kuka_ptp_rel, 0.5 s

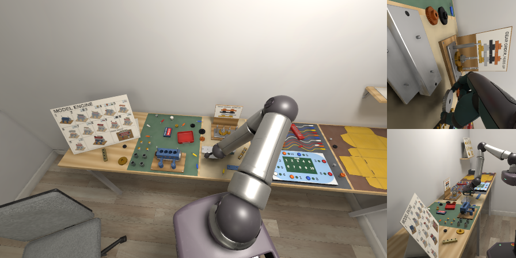R joints 45 72 28 114 31 -65 -80, 458 -232 37, -13 -61 -78, 98 -20 0, 30, tips 15 15 125, 15 76 126, 6 43 69, -10 40 61, -21 39 55. Torso joints 859. Base. Camera 16 133 879, 61 -16 -78, -25 -97 0

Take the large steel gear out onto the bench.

PTP_REL {A1 12.49, A2 -2.71, A3 4.31, A4 -0.31, A5 -6.73, A6 20.67, A7 5.27}
GRIP(15.4)
SET_middle({middle_x 0.0, middle_y 0.1, middle_z -4.3})
SET_ring({ring_x 0.1, ring_y 0.3, ring_z -3.2})
SET_little({little_x -0.6, little_y 0.6, little_z -2.3})
